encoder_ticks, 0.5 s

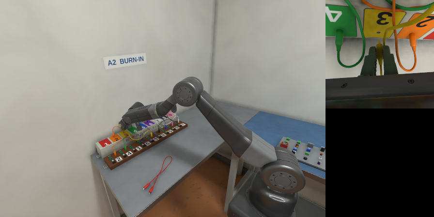R joints -22 59 50 -11 26 14, 857 238 920, 68 19 -71, -27 96 0, 11. Torso joints 390. Base. Camera 4 563 1406, 72 -57 -39, -64 -76 -7
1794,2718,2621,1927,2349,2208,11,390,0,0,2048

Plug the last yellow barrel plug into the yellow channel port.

1796,2732,2624,1935,2338,2205,0,390,0,0,2048
